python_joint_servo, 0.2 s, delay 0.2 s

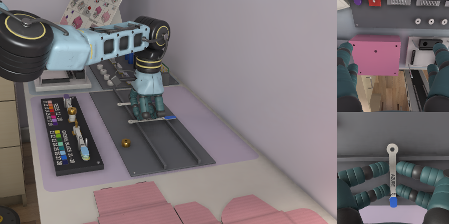R joints 53 41 -57 78 62 -90 -60, 537 -271 795, -1 0 -100, 2 100 0, 7, tips 19 -12 109, 19 12 109, -19 12 109, -19 -12 109. L joints 106 51 -94 94 -79 97 -47, 498 247 1023, 0 0 -100, 0 -100 0, 112, tips 19 66 131, 19 -66 131, -19 -66 131, -19 66 131. Torso joints 663. Base. Camera 243 -1046 1216, 38 82 -43, 92 -38 8
right.servo_j([0.926, 0.708, -0.998, 1.356, 1.083, -1.579, -1.041])
right.gripper.move(0.007)
right.move_thumb(0.019, -0.012, 0.109)
right.move_index(0.019, 0.012, 0.109)
right.move_middle(-0.019, 0.012, 0.109)
right.move_ring(-0.019, -0.012, 0.109)
left.servo_j([1.849, 0.895, -1.649, 1.644, -1.387, 1.696, -0.817])
left.gripper.move(0.112)
left.move_thumb(0.019, 0.066, 0.131)
left.move_index(0.019, -0.066, 0.131)
left.move_middle(-0.019, -0.066, 0.131)
left.move_ring(-0.019, 0.066, 0.131)
torso.move(0.663)
base.move(0.000, 0.000, 0.000)

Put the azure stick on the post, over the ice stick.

right.servo_j([0.915, 0.702, -1.003, 1.344, 1.074, -1.553, -1.054])
right.gripper.move(0.005)
right.move_thumb(0.019, -0.009, 0.109)
right.move_index(0.019, 0.009, 0.109)
right.move_middle(-0.019, 0.009, 0.109)
right.move_ring(-0.019, -0.009, 0.109)
